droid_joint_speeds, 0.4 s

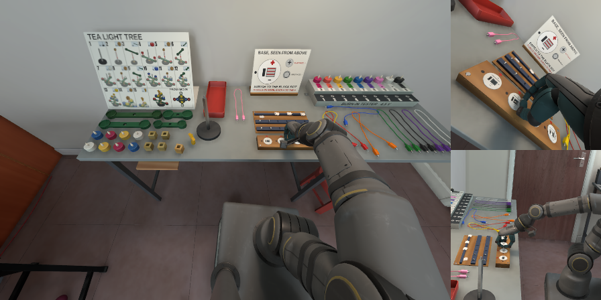R joints 10 -29 -3 140 20 28 -30, 385 -30 29, 11 0 -99, 99 5 11, 0, tips 15 32 90, 16 44 91, 6 38 53. Torso joints 240. Base. Camera 10 165 478, 56 5 -83, 9 -100 0

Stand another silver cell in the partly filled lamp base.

[-0.01, 0.01, 0.03, 0.03, 0.00, -0.05, 0.03, 1.00, 0.000, 0.000, 0.000, 0.000, 0.000, 0.000, 0.000, 0.000, 0.000, 0.000, 0.000, 0.000, 0.000]
